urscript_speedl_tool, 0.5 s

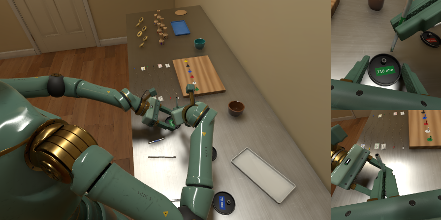R 11 601 578, -33 58 74, 91 -1 41, 5. L -13 675 587, 84 53 -9, -10 0 -100, 68. Camera 691, -4 72 69, 100 6 0

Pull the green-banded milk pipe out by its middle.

speedl(in_tool([-0.061, 0.063, -0.125, 0.02, -0.62, -0.11]), a=5) # right
rq_move(254) # right
speedl(in_tool([0.000, 0.000, -0.001, 0.00, 0.00, 0.00]), a=5) # left
rq_move(51) # left
